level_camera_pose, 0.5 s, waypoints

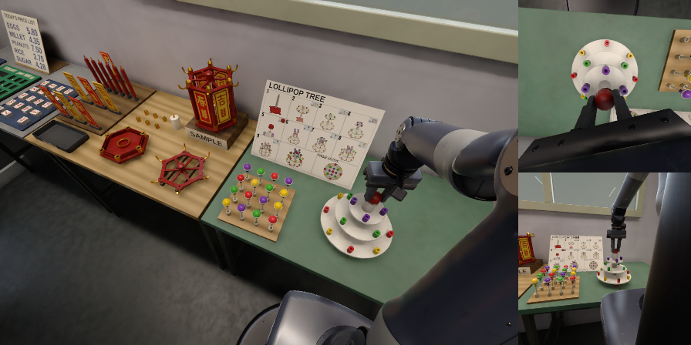R 315 553 339, 0 100 0, -100 0 8, 31. Base. Camera 757, 0 80 61, 100 0 0
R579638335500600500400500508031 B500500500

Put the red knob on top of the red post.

R579638335500600500400500509046
